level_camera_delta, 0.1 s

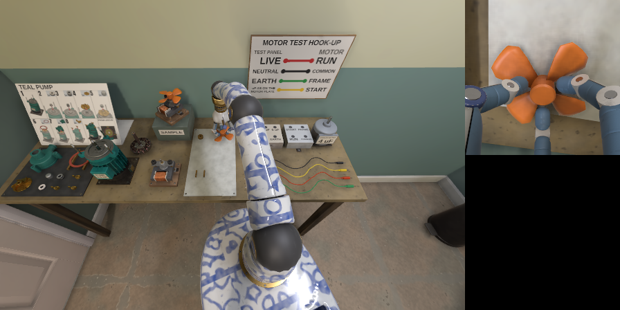R -53 716 695, 0 100 0, -95 0 31, 37, tips 0 -26 147, 23 13 146, -23 14 147. Camera 1549, 0 80 60, 100 0 0

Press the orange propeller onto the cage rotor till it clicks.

R500502500500500500499t500500500i499500500m500500500
